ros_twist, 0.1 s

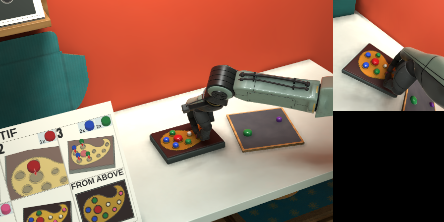R 435 550 29, 0 0 -100, 98 18 0, 0, tips 22 44 129, 24 67 131, 8 54 77, -13 52 69. Camera -843 790 899, 85 -10 -51, -16 -99 -7

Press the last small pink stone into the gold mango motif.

twist: {linear: {x: 0.001, y: -0.001, z: -0.046}, angular: {x: 0.00, y: 0.00, z: 0.00}}
gripper: {position: 0.000}
thumb: {thumb_x: 0.000, thumb_y: 0.000, thumb_z: 0.000}
index: {index_x: 0.000, index_y: 0.000, index_z: 0.000}
middle: {middle_x: 0.000, middle_y: 0.000, middle_z: 0.000}
ring: {ring_x: 0.000, ring_y: 0.000, ring_z: 0.000}
